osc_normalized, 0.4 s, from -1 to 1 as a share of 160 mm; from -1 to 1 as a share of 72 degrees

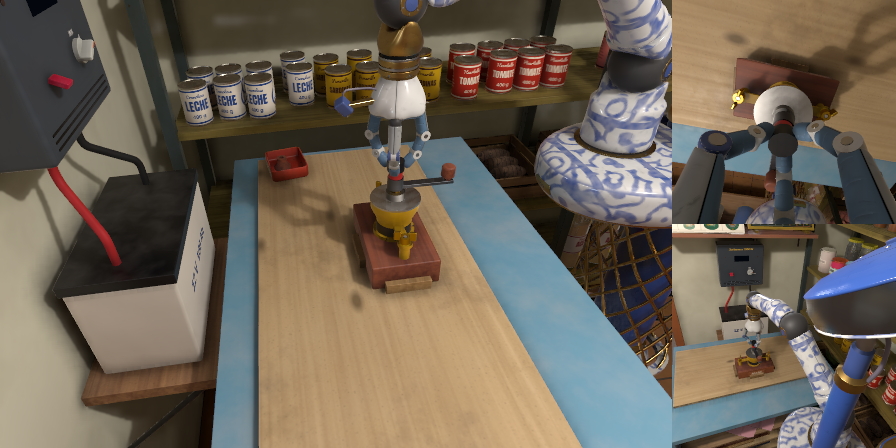R 593 163 207, 0 0 -100, -31 -95 0, 23, tips 0 -20 146, 16 10 146, -17 10 146. Base. Camera 771 828 593, -9 -80 -60, -99 14 -5

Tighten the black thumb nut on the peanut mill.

[-0.001, 0.000, -0.002, 0.004, 0.000, -0.338, 0.62, 0.000, -0.084, 0.033, 0.097, 0.045, 0.045, -0.079, 0.068, 0.040, 0.000, 0.000, 0.000]
